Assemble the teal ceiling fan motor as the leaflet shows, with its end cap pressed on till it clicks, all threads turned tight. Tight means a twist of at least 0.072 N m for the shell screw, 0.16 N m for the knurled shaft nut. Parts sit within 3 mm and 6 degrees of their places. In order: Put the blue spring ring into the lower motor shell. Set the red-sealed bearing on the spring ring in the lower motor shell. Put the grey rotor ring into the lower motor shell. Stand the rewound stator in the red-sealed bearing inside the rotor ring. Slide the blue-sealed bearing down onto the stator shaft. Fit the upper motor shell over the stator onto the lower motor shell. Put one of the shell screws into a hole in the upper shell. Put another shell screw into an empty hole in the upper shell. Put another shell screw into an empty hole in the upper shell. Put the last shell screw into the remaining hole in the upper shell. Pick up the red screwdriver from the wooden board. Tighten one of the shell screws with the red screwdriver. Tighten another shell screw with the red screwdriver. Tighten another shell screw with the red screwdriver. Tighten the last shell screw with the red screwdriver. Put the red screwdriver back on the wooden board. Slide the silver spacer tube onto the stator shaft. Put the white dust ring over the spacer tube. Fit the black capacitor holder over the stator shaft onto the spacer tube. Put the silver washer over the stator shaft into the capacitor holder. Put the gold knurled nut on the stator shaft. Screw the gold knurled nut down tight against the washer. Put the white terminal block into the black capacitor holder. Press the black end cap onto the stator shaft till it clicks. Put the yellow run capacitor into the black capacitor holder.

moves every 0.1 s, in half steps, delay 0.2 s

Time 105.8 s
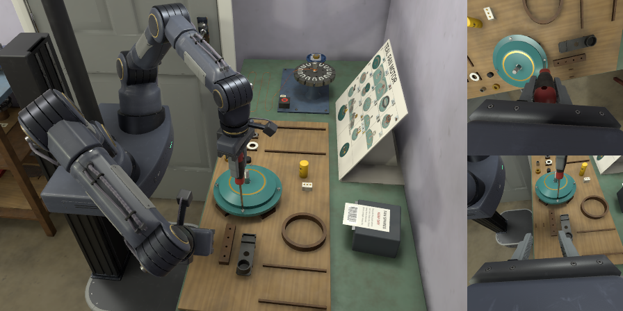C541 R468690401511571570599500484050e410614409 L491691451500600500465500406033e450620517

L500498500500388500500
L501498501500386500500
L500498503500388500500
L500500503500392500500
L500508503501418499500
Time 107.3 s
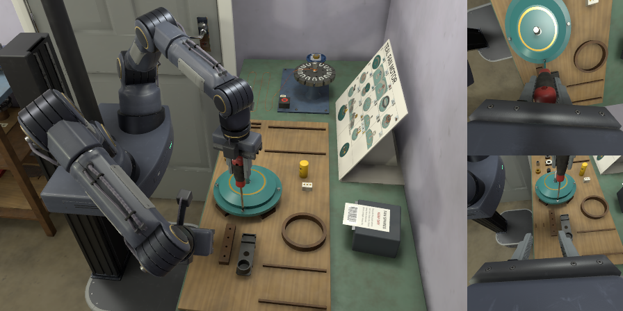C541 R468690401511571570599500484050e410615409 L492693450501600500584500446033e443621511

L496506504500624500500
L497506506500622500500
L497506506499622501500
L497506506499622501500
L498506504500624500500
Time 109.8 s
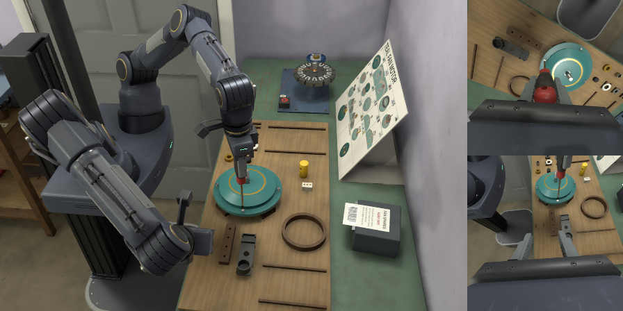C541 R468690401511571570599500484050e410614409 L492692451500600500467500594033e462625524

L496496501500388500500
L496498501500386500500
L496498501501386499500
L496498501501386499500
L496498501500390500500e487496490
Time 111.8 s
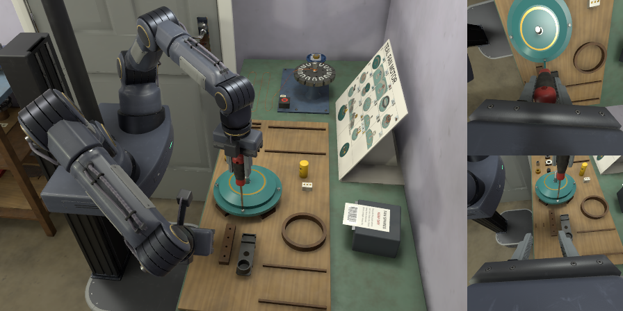C541 R468690401511571570599500484050e410614409 L492692450500600500594500465033e444620511

hold
hold
L497506503500550500500
L494506503500598500500
L496506504500618500500
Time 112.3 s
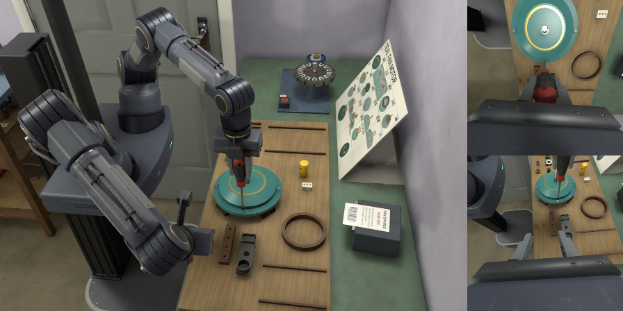C541 R468691401511571570599500484050e410614409 L492694450500600500597500477033e443621510

L496506504500622500500
L496506504500622500500
L497506506500622500500
L497506506500624500500
L498506504500622500500
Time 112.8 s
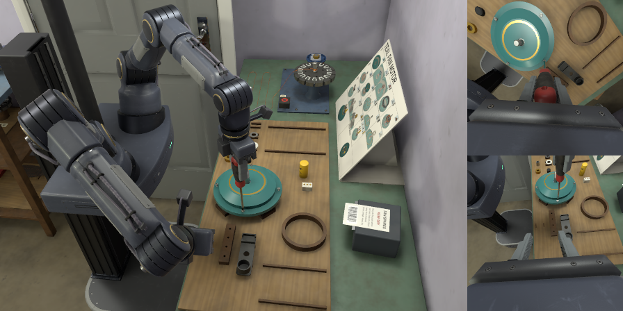C541 R468690401511571570599500484050e410614409 L491694450500600500536500407033e447620514

L498506504500624500500
L500506506500622500500
L500506506500622500500
L500506506500626500500
L500506506500624500500
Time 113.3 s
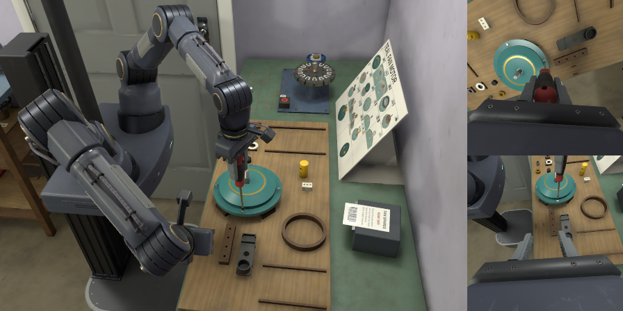C541 R468690401511571570599500484050e410614409 L491694451500600500435500424033e453621518

L501506504500622500500
L501506504500624500500
L501506504499624501500
L503506503499624501500
L501506501500622500500
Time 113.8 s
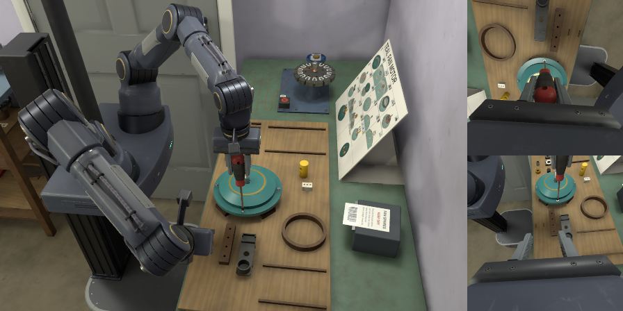C541 R468690401511571570599500484050e410614409 L491694451500600501403500523033e459623522

L501506501500624500500
L501506501499622501500
L501506501499626501500
L500504500499612501500
L499496501500560500500
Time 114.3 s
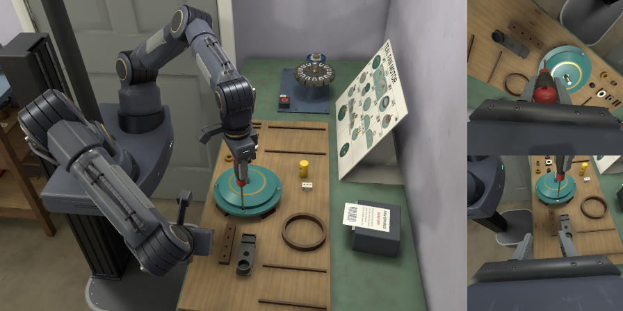C541 R468690401511571570599500484050e410614409 L492694451500600501476500597033e464626524

L497486503500500500500
L496484504500444500500
L497490506500406500500
L496496504499390499500
L497496503499386499500
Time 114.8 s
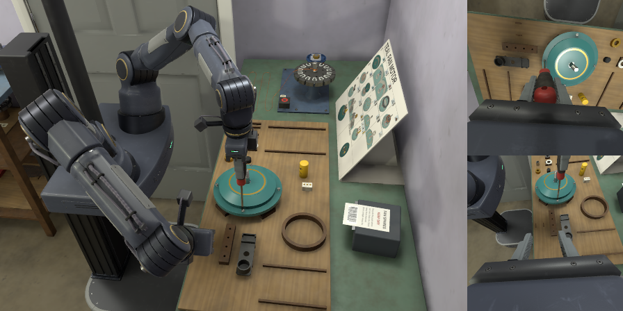C541 R468690401511571570599500484050e410614409 L492692451500600501506499600033e465627524

L496498504500386500500
L494498503500386500500
L494498503500386500500
L496498501500388500500
L497498503500386500500
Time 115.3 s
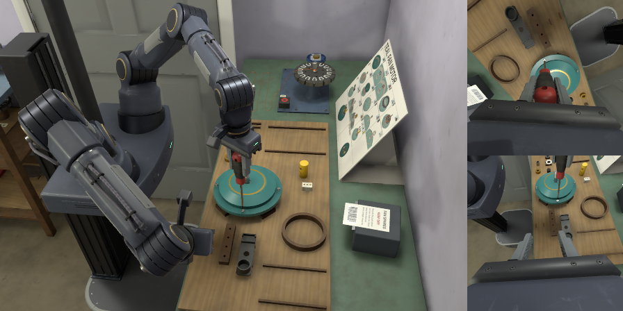C541 R468690401511571570599500484050e410614409 L492692452500600500418500558033e460623523

L497498500500386500500
L497498500500386500500
L496498498500386500500
L497498500500388500500
L497498500500388500500
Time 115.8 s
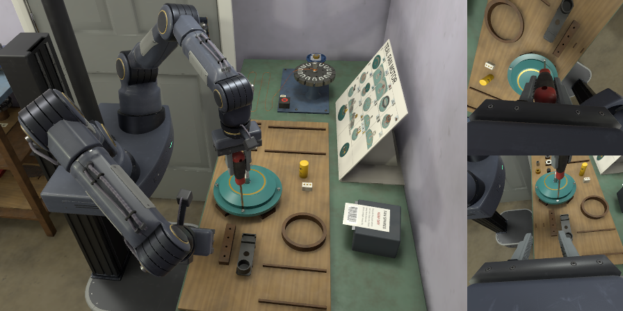C541 R468690401511571570599500484050e410614409 L491692451500600500408500460033e455621520

L499498501500386500500
L499498501499386499500
L500498500499386499500
L500498500500388500500
L500498500500386500500
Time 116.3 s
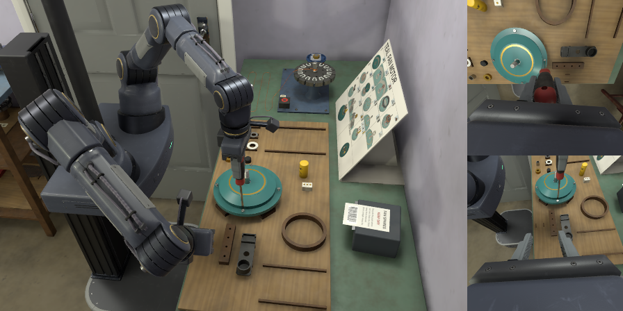C541 R468690401511571570599500484050e410614409 L491692451500600500486500401033e450620516

L501498501500386500500
L501498501500386500500
L500500503500392500500
L500508503500418500500
L498518504500444500500
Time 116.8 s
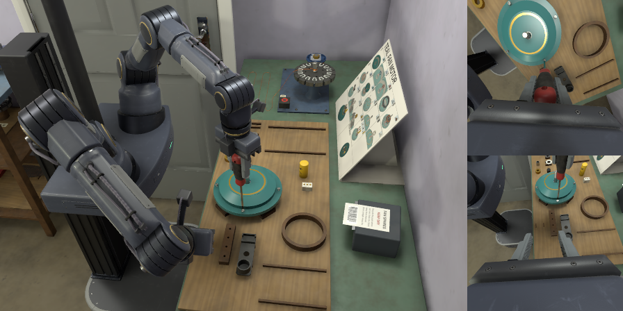C541 R468690401511571570599500484050e410614409 L492692450500600500577500437033e445620512

L500514503500474500500
L497506503
L497506503500500500500
hold
L497506503500508500500
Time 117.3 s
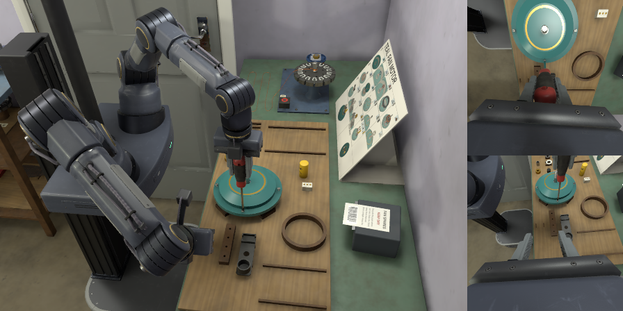C541 R468690401511571570599500484050e410614409 L492694450500600500597500476033e443621510

L497506503500548500500
L496506501500594500500
L497506503500616500500
L496506504500622500500
L496506504500622500500
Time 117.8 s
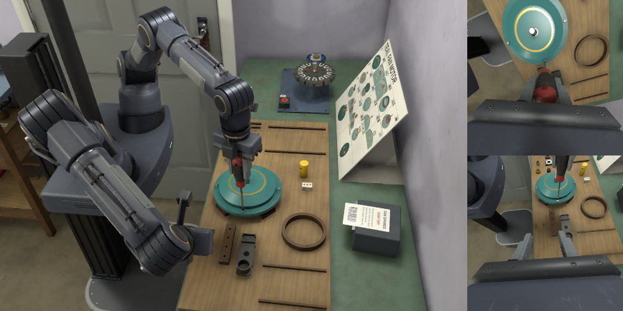C541 R468690401511571570599500484050e410614409 L492694450500600500578500438033e444620511

L497506506500624500500
L497506506500624500500
L497506506499624501500
L498506504500622500500
L500506506500624500500
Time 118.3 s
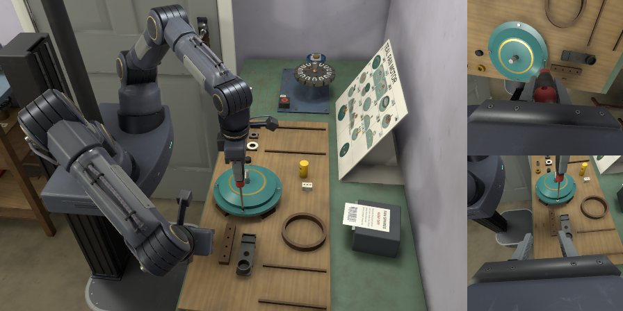C541 R468690401511571570599500484050e410614409 L491694450500600500483500402033e450620516

L500506506500624500500
L500506506499624501500
L500506506499624501500
L501506504500622500500
L500506503500626500500
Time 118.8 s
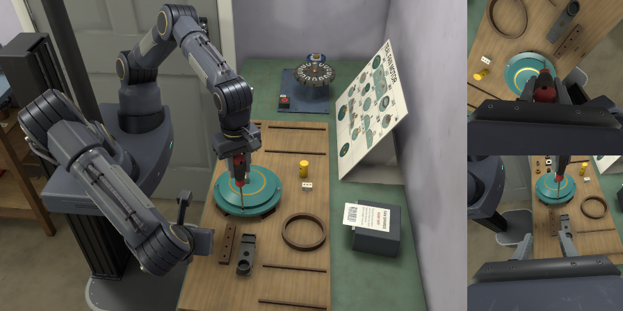C541 R468690401511571570599500484050e410614409 L491694451500600500405500469033e455621520

L500506503500626500500
L501506504499624501500
L501506504499622501500
L501506501499622501500e528524509
L500506500500624500500
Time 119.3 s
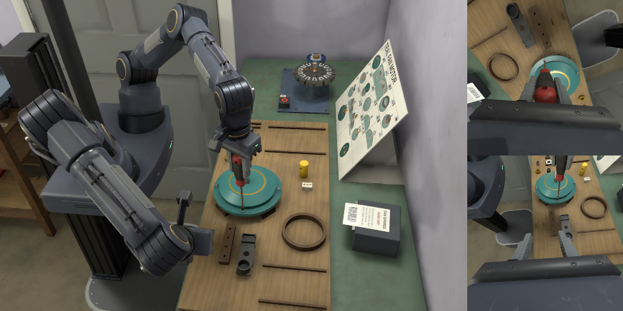C541 R468690401511571570599500484050e410614409 L492694452500600500428500570033e461624523

L500506500500624500500
L500504500500612500500
L499494501499562501500
L498486504499502501500
L497484506500444500500
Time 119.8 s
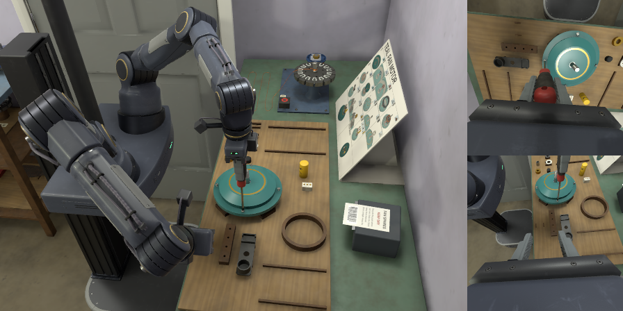C541 R468690401511571570599500484050e410615409 L492694451501600500522500598033e466628525

L496490504500406500500
L497496503500390500500
L497498503500386500500
L496498504500386500500
L494498503500386500500
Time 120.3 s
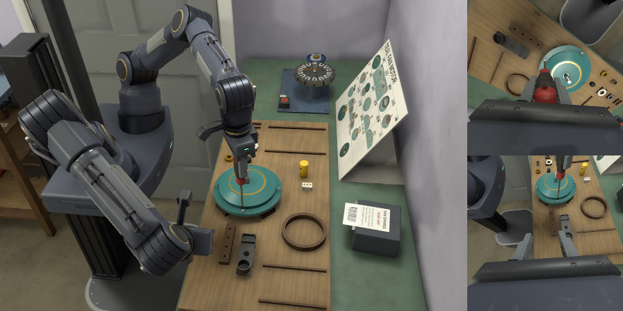C541 R468690401511571570599500484050e410615409 L492692451500600500458500591033e463626524

L494498503500386500500
L496498501500386500500
L496496501500386500500
L496498501500386500500
L497498500500386500500
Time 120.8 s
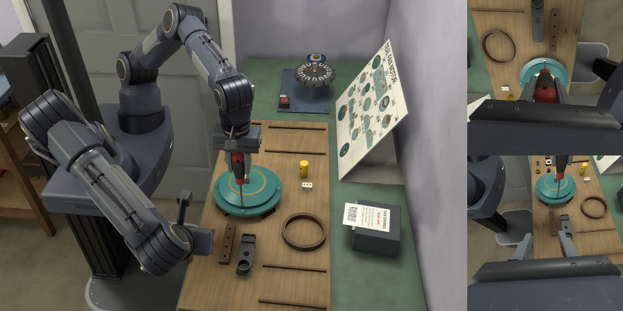C541 R468690401511571570599500484050e410615409 L491692451500600500401500511033e459622522

L497498500500386500500
L497498500500386500500
L497498500500388500500
L499498501500386500500
L500498500500388500500
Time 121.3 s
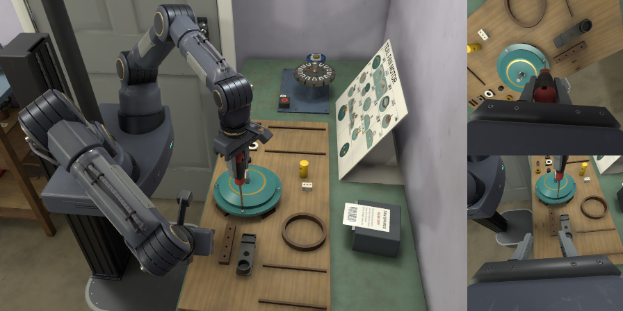C541 R468690401511571570599500484050e410615409 L491692451500600500439500420033e453621519

L500498500500386500500
L500498500500386500500
L501498501500386500500
L501498501500386500500
L500498503500386500500
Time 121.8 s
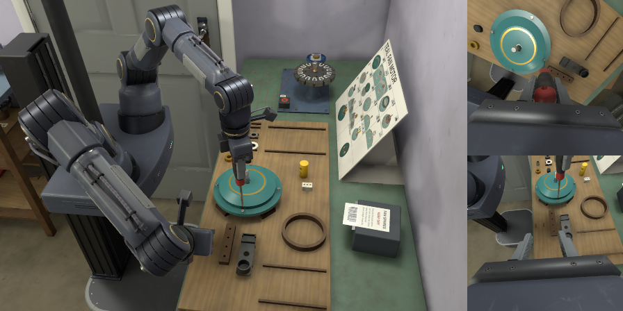C541 R468690401511571570599500484050e410615409 L491692450500600500536500407033e448620515

L500500503500390500500
L500510503501416499500
L500518503501446499500
L498514504500472500500
L498506504
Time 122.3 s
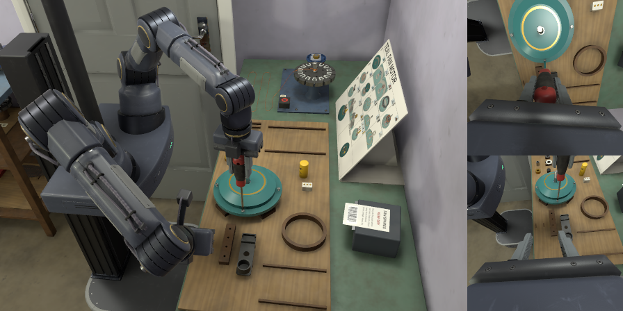C541 R468690401511571570599500484050e410615409 L492694450500600500595500469033e444621511

hold
hold
L497506503500550500500
L496506501500598500500
L496506504500622500500
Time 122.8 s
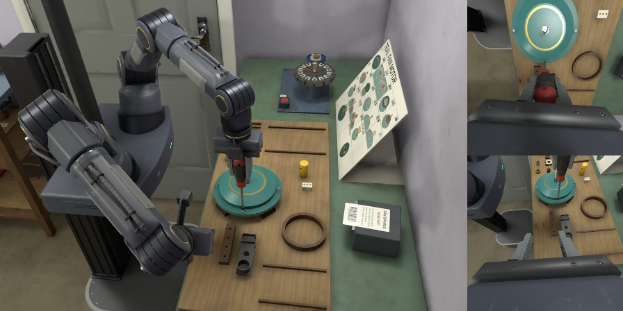C541 R468691401511571570599500484050e410615409 L492694450500600500597500474033e444621511

L496506504500622500500
L496506504500622500500
L497506506500624500500
L497506506499624501500
L498506504499622501500
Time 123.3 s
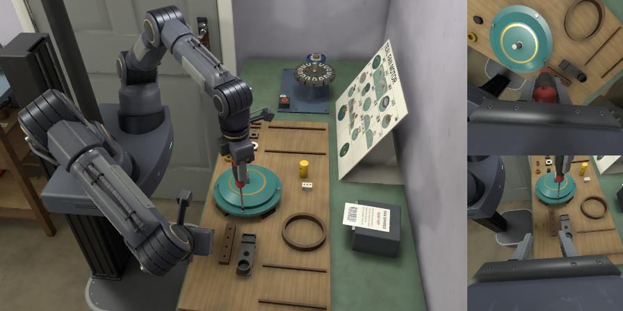C541 R468690401511571570599500484050e410615409 L491694450501600500525500403033e448620514

L498506504500622500500
L498506504500622500500
L500506506500624500500
L500506506499626501500
L500506506499624501500
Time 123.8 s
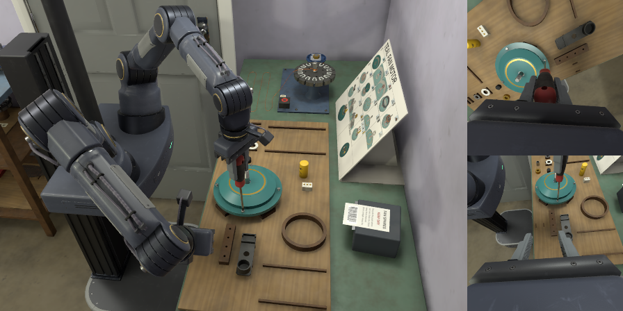C541 R468690401511571570599500484050e410615409 L491694451500600501427500432033e453621518

L500506506500624500500e531514518
L500506503500626500500
L501506504500622500500
L501506504499624501500
L500506503499624501500
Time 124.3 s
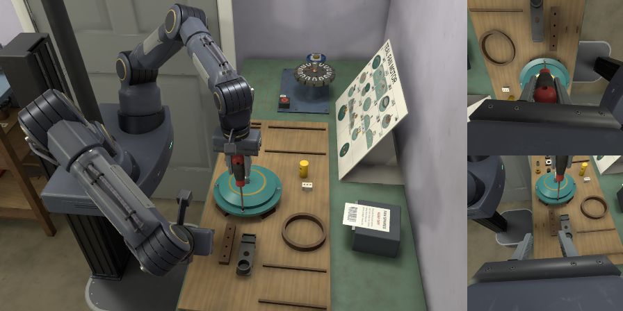C541 R468690401511571570599500484050e410615409 L491694451500600500406500533033e460623522

L501506501500624500500
L500506500500626500500
L501506501500622500500
L500504500500614500500
L500494503
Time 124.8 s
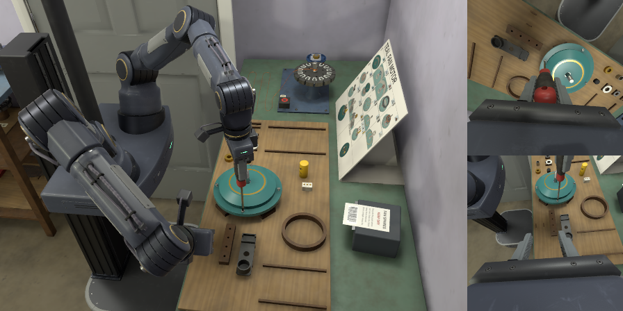C541 R468690401511571570599500484050e410615409 L492694451501600500486500599033e465627525

L500486503500502500500
L498484504500442500500
L496490504500406500500
L496496504500390500500
L496498504500388500500
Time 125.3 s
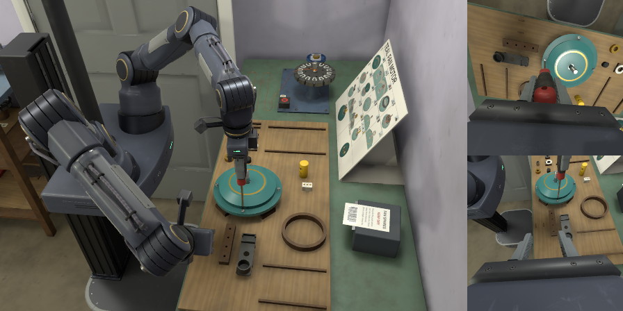C541 R468690401511571570599500484050e410615409 L492692451500600500496500600033e466628525

L494498503500388500500
L496498504500386500500
L496498501500388500500
L496498501500388500500
L496496501500386500500
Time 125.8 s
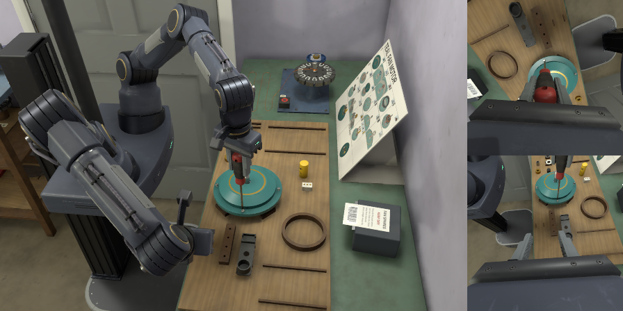C541 R468690401511571570599500484050e410615409 L492692452500600500413500550033e461624523

L496498501500386500500
L496498501500386500500
L497498500500388500500
L497498500500390500500
L497498500500386500500
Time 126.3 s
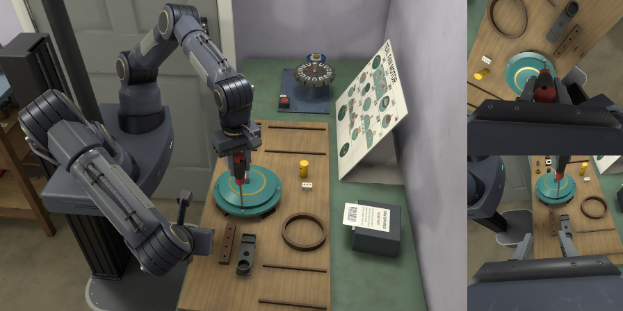C541 R468690401511571570599500484050e410615409 L491692451499600500413500451033e456621520

L497498500501388499500
L500498500501388499500
L500498500500388500500
L500498500499386499500
L501498501499384499500
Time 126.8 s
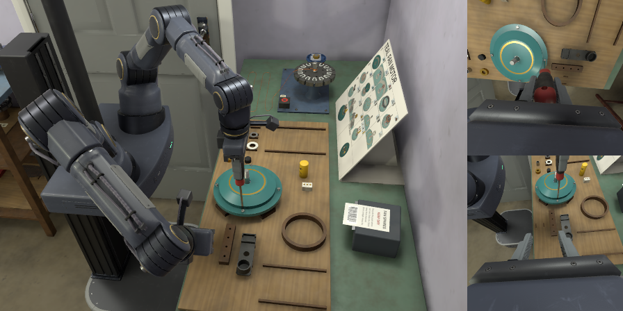C541 R468690401511571570599500484050e410615409 L491692450500600501495501400033e451620517

L501498501500386500500
L501498501500386500500
L500500503500390500500
L500510503499418499500
L500518503500446500500
